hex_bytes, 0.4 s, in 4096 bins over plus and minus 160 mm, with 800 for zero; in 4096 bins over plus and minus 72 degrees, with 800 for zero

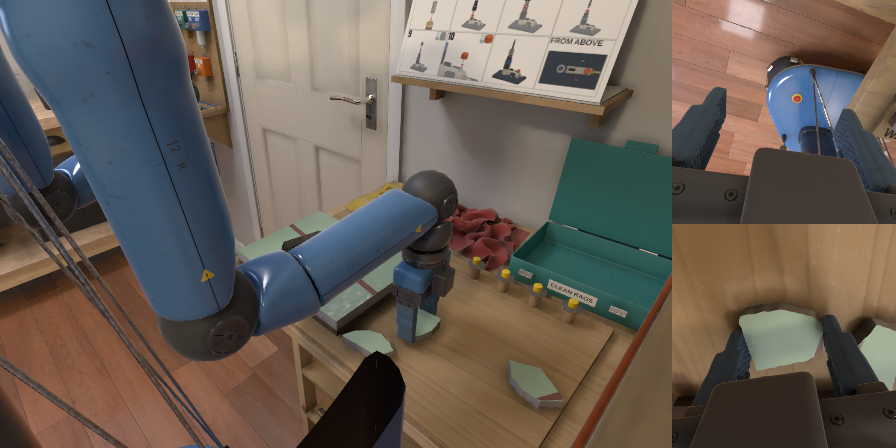R 115 482 508, -1 100 0, -62 0 -78, 63. L -321 406 850, 0 100 0, 78 0 -63, 94. Base. Camera 1318, -2 50 86, 100 4 0

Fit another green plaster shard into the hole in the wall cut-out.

7FF800758800800800708800800800800800800000800800800
